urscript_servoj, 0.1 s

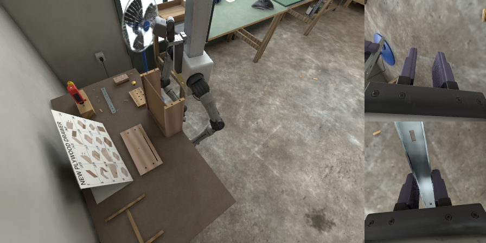R joints 17 9 -116 82 -32 -55 -119, 112 92 219, 43 49 -76, 89 -36 27, 25. L joints -28 20 1 84 58 -80 -44, 112 285 209, -26 -59 -76, 36 67 -65, 28. Torso joints 10. Base. Camera 503 888 1700, -25 -47 -85, -92 40 5
servoj([0.2947, 0.1486, -2.0264, 1.4226, -0.5636, -0.9560, -2.0817]) # right
rq_move(188) # right
servoj([-0.4941, 0.3530, 0.0092, 1.4711, 1.0091, -1.3934, -0.7756]) # left
rq_move(178) # left
set_torso([0.010])
set_base([0.000, 0.000, 0.0000])

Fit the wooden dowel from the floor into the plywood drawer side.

servoj([0.2959, 0.1507, -2.0264, 1.4249, -0.5644, -0.9559, -2.0814]) # right
rq_move(253) # right
servoj([-0.4937, 0.2767, 0.0225, 1.3835, 0.7921, -1.1522, -0.6414]) # left
set_base([0.000, 0.000, 0.0002])
